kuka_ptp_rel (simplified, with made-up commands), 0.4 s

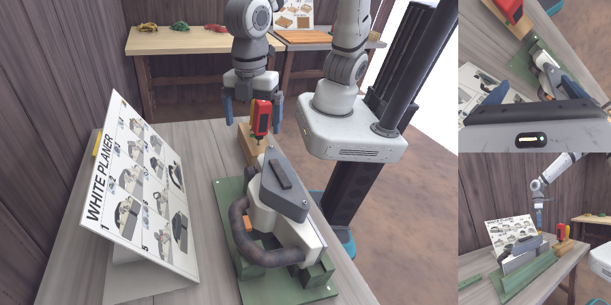R joints -43 19 105 10 59 -26, 390 357 224, -14 7 -99, -89 44 15, 110. Torso joints 519. Base. Camera 444 856 537, 0 -78 -63, -100 -3 4

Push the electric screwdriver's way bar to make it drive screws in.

PTP_REL {A1 9.69, A2 1.47, A3 -1.31, A4 -2.51, A5 7.63, A6 -34.45}
